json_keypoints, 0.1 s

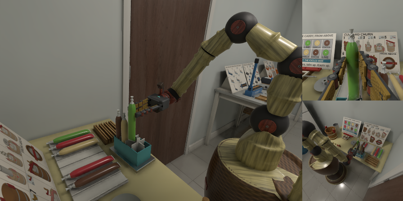R 553 55 234, 50 87 -4, 87 -50 1, 29. Base. Camera 392 662 540, 15 -92 -37, -98 -19 7
{"arm": {"points": [493.8, -48.6, 238.9, 532.1, 67.6, 233.9, 574.8, 43.1, 234.3]}, "base": [0.0, 0.0, 0.000]}

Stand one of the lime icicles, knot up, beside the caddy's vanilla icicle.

{"arm": {"points": [482.8, -41.0, 227.2, 543.9, 62.7, 222.3, 560.5, 50.9, 222.4]}, "base": [0.1, 0.2, 0.000]}
